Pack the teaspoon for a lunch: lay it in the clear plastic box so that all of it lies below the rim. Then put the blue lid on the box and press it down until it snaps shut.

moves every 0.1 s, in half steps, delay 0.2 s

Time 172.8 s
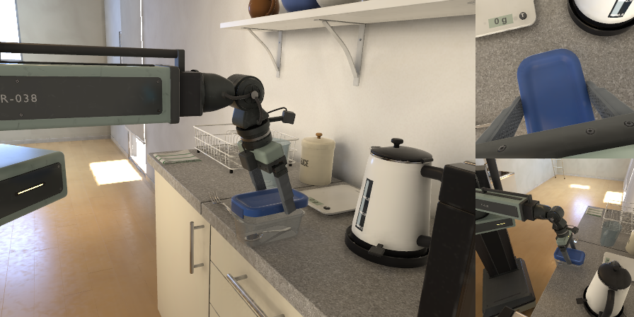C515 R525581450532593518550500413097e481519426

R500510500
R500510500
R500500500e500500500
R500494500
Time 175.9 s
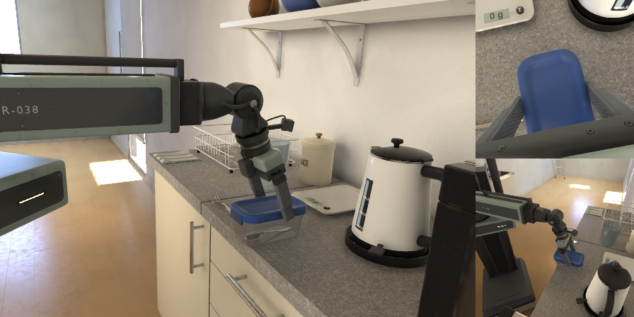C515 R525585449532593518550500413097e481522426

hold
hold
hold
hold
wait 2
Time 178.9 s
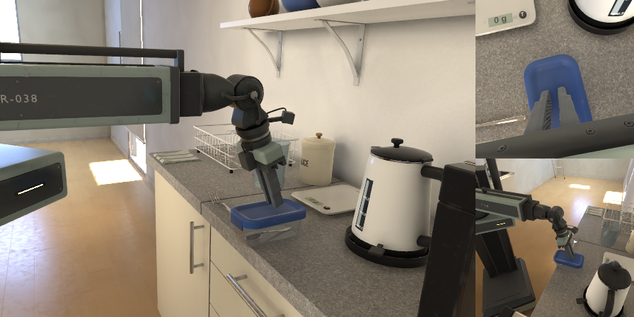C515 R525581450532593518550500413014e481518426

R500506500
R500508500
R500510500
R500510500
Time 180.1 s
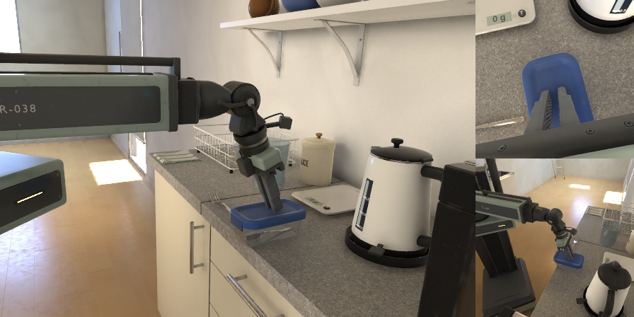C515 R525583450534592519550500413014e480522426

R504502502
R504494502e504490502
R504478502e504474502
R503456500e500460500
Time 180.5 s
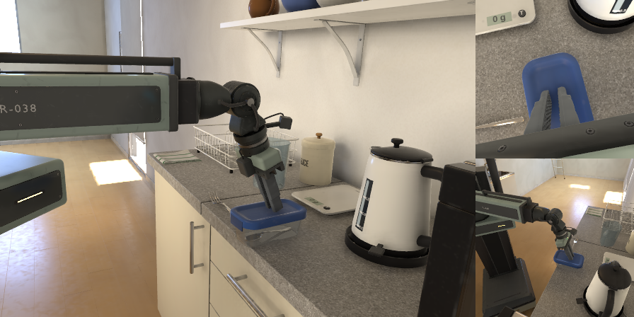C515 R525583450534592519550500413014e480522426

R499442498e495452497
R500440500e492452496
R500440500e493454498
R500444500e496454498
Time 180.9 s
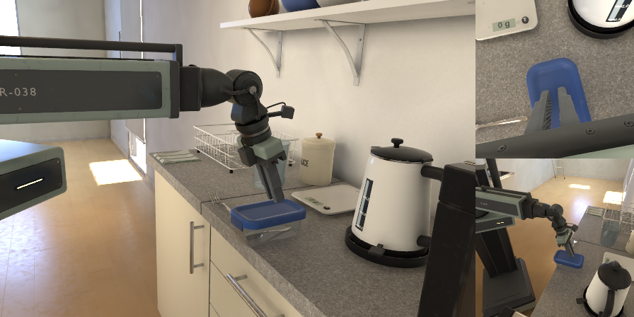C515 R525577450534592519550500413014e480515425

R500450500e501454502
R500462500e507460505
hold
hold
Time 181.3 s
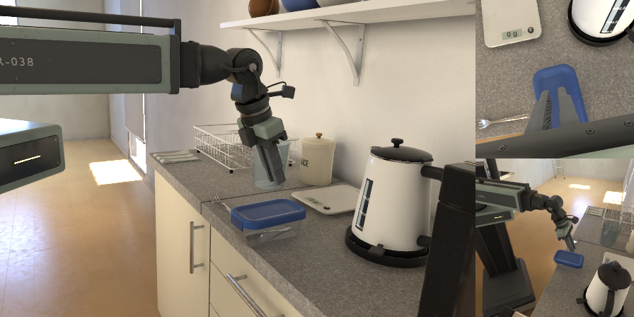C515 R525568450534592520550500413014e480505425

hold
hold
hold
R500500500500500500540
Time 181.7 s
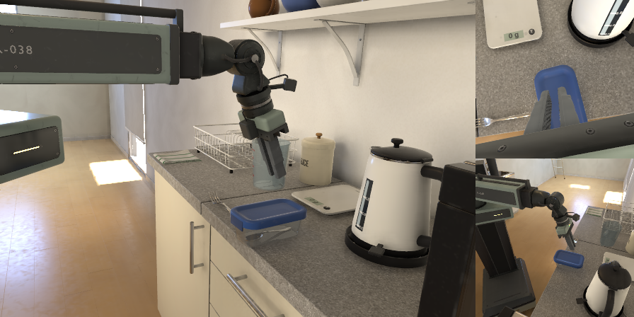C515 R525564450533592519550500413014e481502426

R500500500500500500540
R500500500500500500540
R500500500500500500540
R500500500500500500540
R500500500500500500540
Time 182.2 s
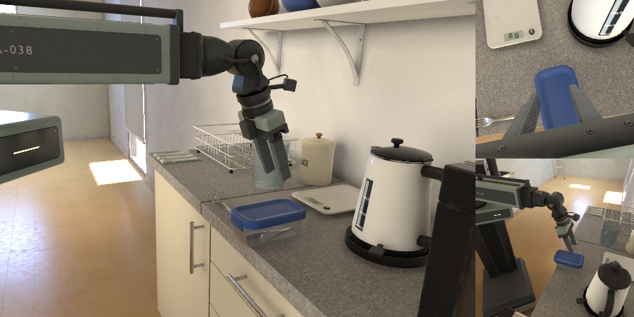C515 R525564450533592519550500413054e481502426

R500500500500500500540
R500500500500500500517
hold
hold
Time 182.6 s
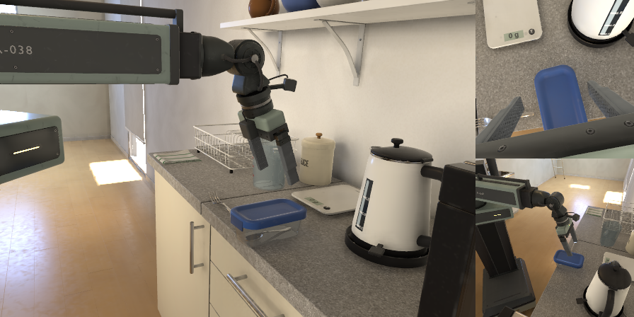C515 R525564450533592519550500413110e481502426

hold
hold
hold
hold
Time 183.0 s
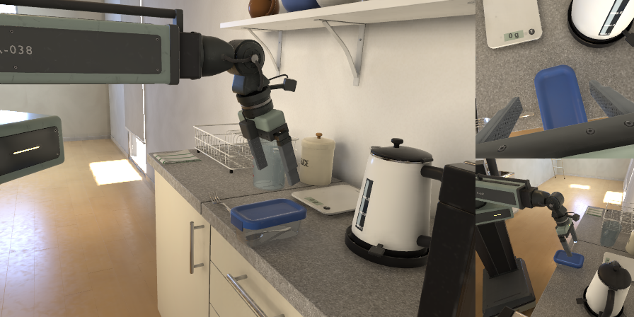C515 R525564450533592519550500413110e481502426

hold
hold
hold
hold
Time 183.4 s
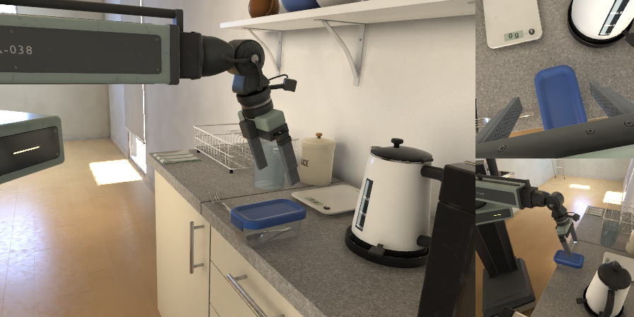C515 R525564450533592519550500413110e481502426

done
